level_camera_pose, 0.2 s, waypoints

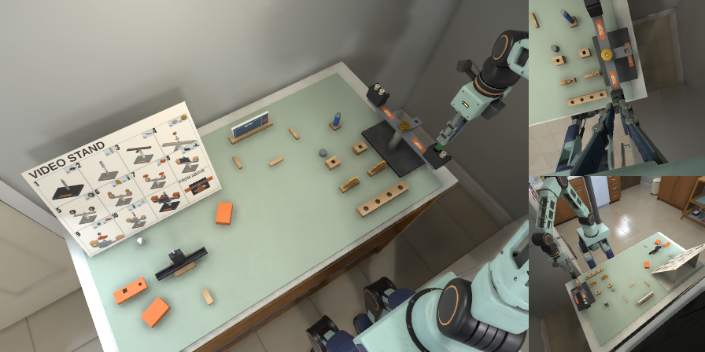R 477 747 518, -1 100 -1, 86 2 52, 13. Base. Camera 987, 0 88 47, 100 0 0
R619687379499600499586502552013 B500500500

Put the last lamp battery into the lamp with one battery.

R619689379498600498586503552000
